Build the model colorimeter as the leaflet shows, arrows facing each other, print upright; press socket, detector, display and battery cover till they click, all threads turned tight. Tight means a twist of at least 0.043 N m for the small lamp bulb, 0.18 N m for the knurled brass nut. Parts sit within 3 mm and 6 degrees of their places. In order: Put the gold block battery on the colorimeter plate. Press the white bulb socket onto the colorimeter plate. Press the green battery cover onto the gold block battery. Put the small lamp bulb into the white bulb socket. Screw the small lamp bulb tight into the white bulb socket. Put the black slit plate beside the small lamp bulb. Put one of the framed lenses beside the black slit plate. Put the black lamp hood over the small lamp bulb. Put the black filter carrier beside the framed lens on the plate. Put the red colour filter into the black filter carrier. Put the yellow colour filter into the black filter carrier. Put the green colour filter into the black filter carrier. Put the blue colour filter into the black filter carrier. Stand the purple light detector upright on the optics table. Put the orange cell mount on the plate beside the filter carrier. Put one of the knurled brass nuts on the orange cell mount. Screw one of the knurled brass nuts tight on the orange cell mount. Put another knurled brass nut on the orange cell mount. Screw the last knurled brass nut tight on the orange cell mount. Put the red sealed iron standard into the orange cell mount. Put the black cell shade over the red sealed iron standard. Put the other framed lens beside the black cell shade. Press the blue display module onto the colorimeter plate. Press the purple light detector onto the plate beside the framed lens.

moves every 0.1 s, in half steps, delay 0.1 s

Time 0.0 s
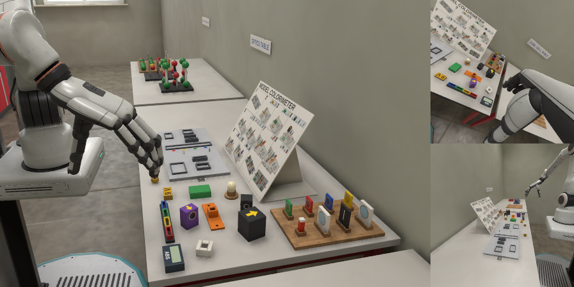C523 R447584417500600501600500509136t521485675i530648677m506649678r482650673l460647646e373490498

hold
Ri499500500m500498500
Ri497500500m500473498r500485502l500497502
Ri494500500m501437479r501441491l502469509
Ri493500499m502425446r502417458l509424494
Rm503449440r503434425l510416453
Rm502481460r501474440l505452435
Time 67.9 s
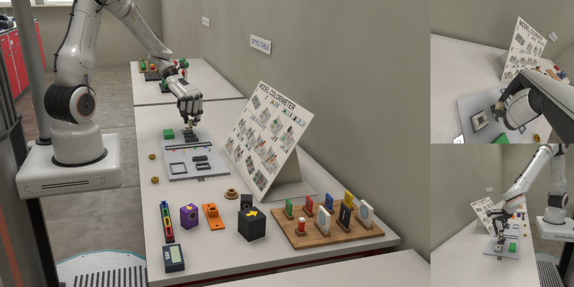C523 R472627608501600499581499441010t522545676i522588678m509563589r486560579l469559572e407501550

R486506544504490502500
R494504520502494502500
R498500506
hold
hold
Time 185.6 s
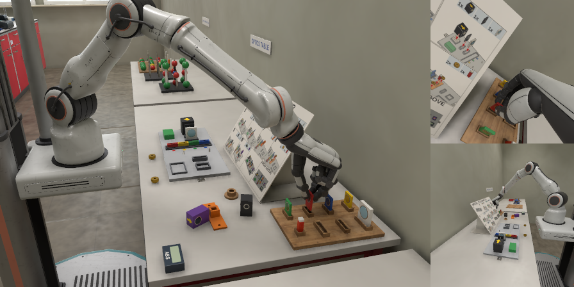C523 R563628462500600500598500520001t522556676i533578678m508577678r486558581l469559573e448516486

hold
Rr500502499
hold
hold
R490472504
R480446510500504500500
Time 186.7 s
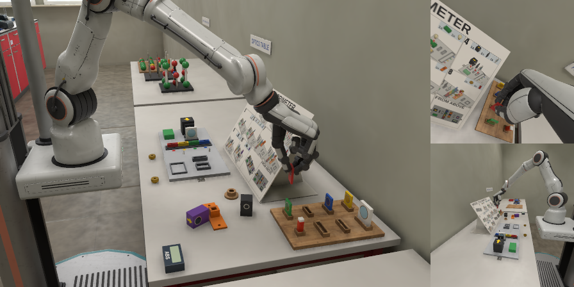C523 R545608470501600500600499502001t522556676i533578678m508577678r486561580l469559572e425499497

R412468551500526502500
R418476549500524502500
R428480546500520502500t501516495
R436484544500520502500
R442488542500518504500
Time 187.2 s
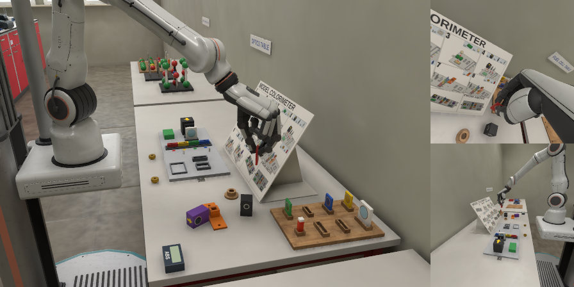C523 R526602481502600500598498482001t521556676i533578678m508577678r486561580l469559572e406492507

R444490540500518504500
R446492540500518502500
R446492544500518502500
R446494548500518502500
R442494554500520502500
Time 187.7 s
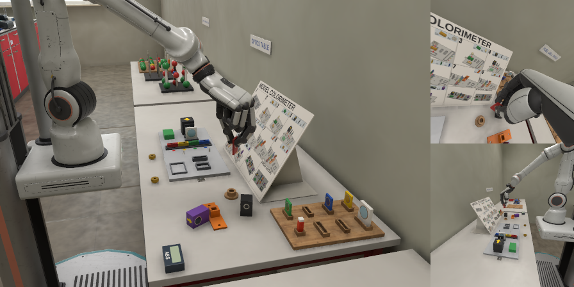C523 R510600494502600499593498463001t521556676i533578678m508577678r486561580l469559572e384490512

R438496560502524502500
R432498568502526502500
R428500574500528504500
R430502580500528504500
R431504584500528502500
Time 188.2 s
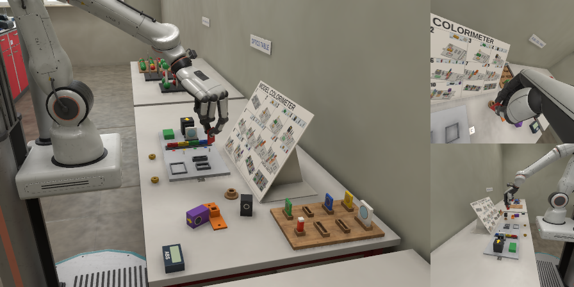C523 R493599509503600499583497444001t521556676i533578678m508577678r486561580l469559572e370492509

R433508586502528502500
R435510588502530504500
R439514590502530506500
R443518592502528506500
R445520594502528504500
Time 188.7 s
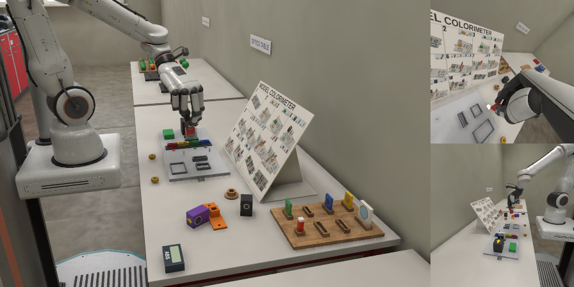C523 R476601532504600498564496423001t521556676i533578678m508577678r486561580l469559572e374492500

R447524594502528504500
R451528594502526506500
R455534596502526506500
R457542594502526504500
R461548590504526504500
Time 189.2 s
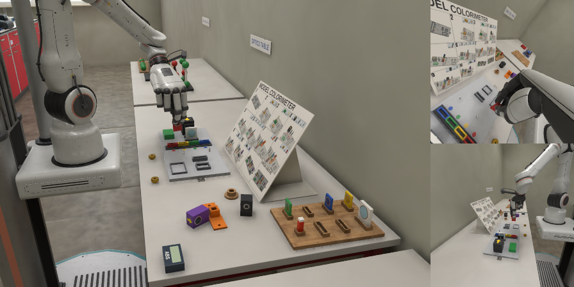C523 R463608557503600496542495409001t521556676i533578678m508577678r486561580l469559572e392490513

R470558576504520504500
R476564562502516502500
R484558538502510502500
R494544518504504502500
R498524506
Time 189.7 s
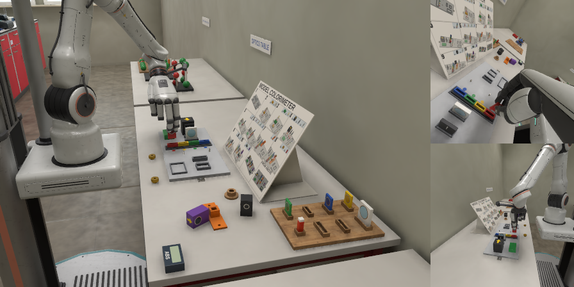C523 R457624574502600496528495404001t521556676i533578678m508577678r486561580l469559572e404495537

hold
R498500498502500502500
hold
hold
R502502498
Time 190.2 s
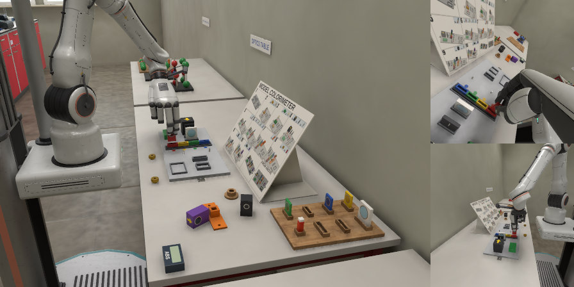C523 R456626574501600497528497404001t521556676i533578678m508577678r486561580l469559572e404495537

R502506498502502500500
R502510496
R502510496
R500508498
R500508498
